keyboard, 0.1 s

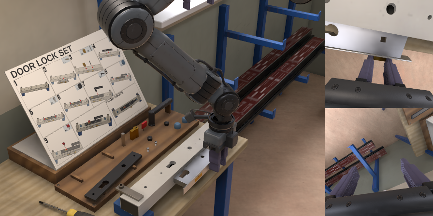R 124 494 1521, 0 100 0, -83 0 -55, 94. L 151 778 985, 0 100 0, 59 0 81, 25. Base. Camera 1719, 0 52 86, 100 0 0

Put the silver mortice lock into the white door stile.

L> a5 w3 x25
